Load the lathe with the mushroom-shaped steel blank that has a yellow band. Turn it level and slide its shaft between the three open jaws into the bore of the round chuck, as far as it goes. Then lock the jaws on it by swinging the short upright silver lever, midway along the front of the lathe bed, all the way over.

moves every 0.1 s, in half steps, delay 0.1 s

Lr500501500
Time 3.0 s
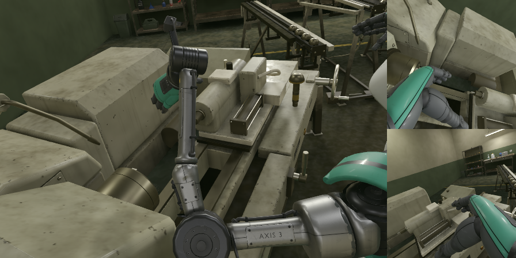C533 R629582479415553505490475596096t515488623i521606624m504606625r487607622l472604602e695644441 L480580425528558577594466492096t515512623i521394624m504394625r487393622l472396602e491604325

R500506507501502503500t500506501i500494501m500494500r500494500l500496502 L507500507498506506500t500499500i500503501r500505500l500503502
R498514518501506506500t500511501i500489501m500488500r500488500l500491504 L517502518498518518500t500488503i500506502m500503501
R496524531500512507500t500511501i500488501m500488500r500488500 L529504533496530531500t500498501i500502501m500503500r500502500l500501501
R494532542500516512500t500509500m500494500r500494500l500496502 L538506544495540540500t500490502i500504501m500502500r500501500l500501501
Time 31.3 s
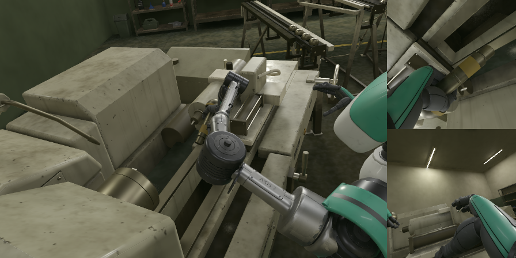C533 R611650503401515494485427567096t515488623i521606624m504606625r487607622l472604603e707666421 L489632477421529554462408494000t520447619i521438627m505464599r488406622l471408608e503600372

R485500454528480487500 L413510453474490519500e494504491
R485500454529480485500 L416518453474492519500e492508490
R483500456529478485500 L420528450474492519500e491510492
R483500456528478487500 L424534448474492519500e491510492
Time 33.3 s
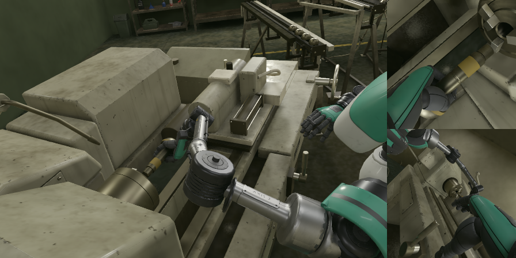C533 R590661457442579482436442450096t515488623i521606624m504606625r487607622l472604603e706644443 L447647450407516534494404527000t520446618i521437627m505464599r488406622l471408608e496604362

R491514473517488492500 L505490496
R494508480512490496500
R498504489507494497500
hold
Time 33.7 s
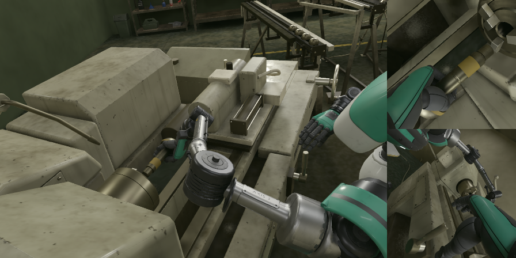C533 R587665451449585488439454436096t515488623i521606624m504606625r487607622l472604603e703640448 L447647450407516534493404527000t520446618i521437627m505464599r488406622l471408608e496604362

R504498498
hold
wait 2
L505488496
R507496497 L509486494
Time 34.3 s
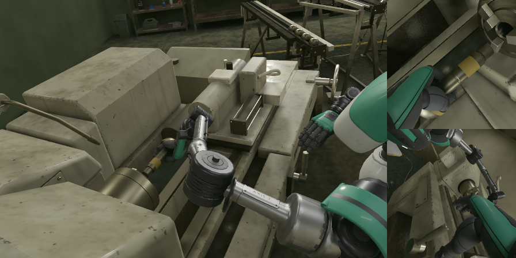C533 R587665451449585488439455435096t515488623i521606624m504606625r487607622l472604603e703639449 L447647450407516534494404527000t520446618i521437627m505464599r488406622l471408608e496604362

R508496495 L509486494
hold
hold
L504490498
hold
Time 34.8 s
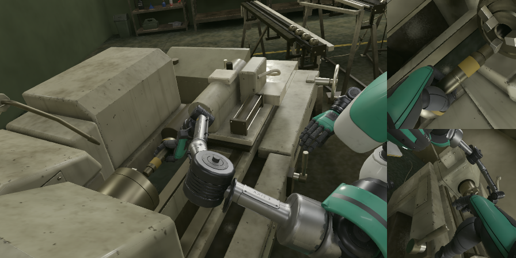C533 R587665451449585488439455435096t515488623i521606624m504606625r487607622l472604603e703640448 L447647449407516534494404527000t520446618i521437627m505464599r488406622l471408608e495604361

hold
R504498498
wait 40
L502494489
L497498479495498497500
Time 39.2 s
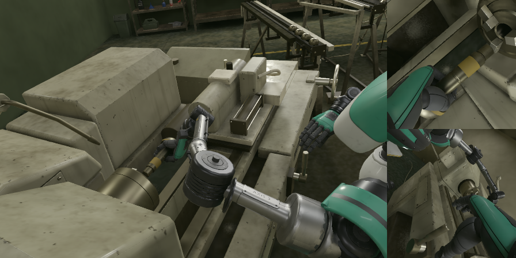C533 R587665451449585488439455435096t515488623i521606624m504606625r487607622l472604603e703639449 L447647449407516534494404527000t520446618i521437627m505464599r488406622l471408608e496604361

L492500468
L488498464498498496500
L486494460
L486490462
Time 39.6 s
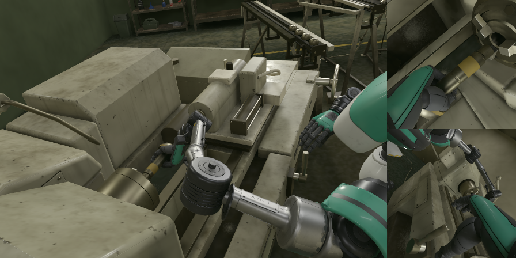C533 R587665451449585488439455435096t515488623i521606624m504606625r487607622l472604603e703639449 L444649443407516532493404528000t520446618i521437627m505464599r488406622l471408608e494605357

L491490470
L497490479
L500490488
hold
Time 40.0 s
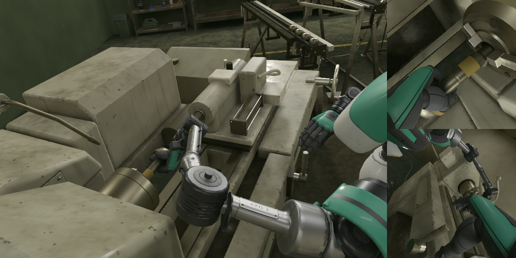C533 R587665451449585488439455435096t515488623i521606624m504606625r487607622l472604603e703639449 L441649438407516533493404528000t520446618i521437627m505464599r488406622l471408608e492605351

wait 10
L505490496
L503490492
L500490488
L500490486e500494488
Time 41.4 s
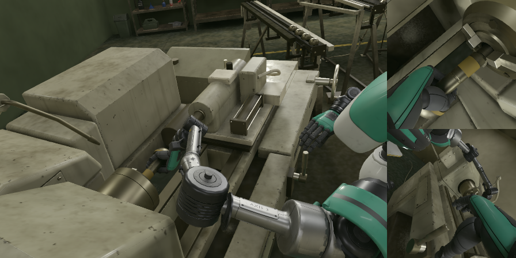C533 R587665451449585488439455435096t515488623i521606624m504606625r487607622l472604603e703639449 L441649437407516532493404528000t520446618i521437627m505464599r488406622l471408608e492605350

L500490486e500494488
L500490488e501494491
L500490488
L500490488
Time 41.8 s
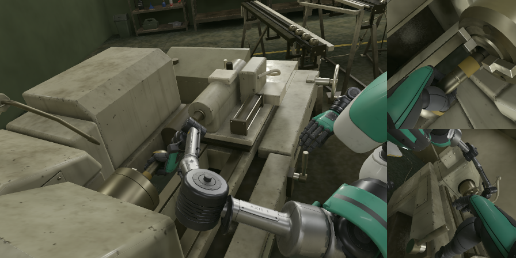C533 R587665451449585488439455435096t515488623i521606624m504606625r487607622l472604603e703640449 L440649435407516533493404528000t520446618i521437627m505464599r488406622l471408608e491605348

L499490487
L499490487
L500490488
L500488488
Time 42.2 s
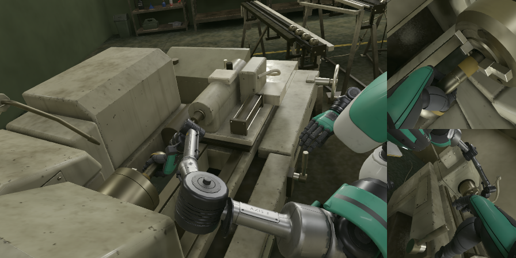C533 R587665451449585488439455435096t515488623i521606624m504606625r487607622l472604603e703640449 L438649433407517532493404528000t520446618i521437627m505464599r488406622l471408608e491605346

L500488488
L500490486
L502492487
L500490488
